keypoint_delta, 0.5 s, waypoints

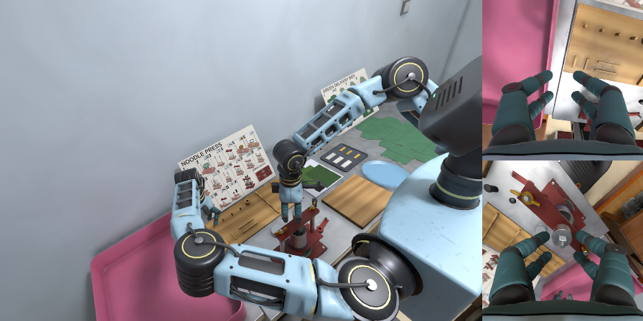R 57 581 459, -1 100 -2, -16 -2 -99, 36, tips 18 -26 131, 19 26 131, -19 25 131, -19 -26 131. L -241 658 508, 0 100 0, 70 0 71, 28, tips 18 22 131, 19 -22 131, -19 -23 131, -19 23 131. Base. Camera 832, -11 61 79, 98 17 0

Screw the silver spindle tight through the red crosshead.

R507499480450499473558500533t500500500m500500500r500500500 L500500500503500503497500496t500500500i500500500m500500500r500500500 B500500500
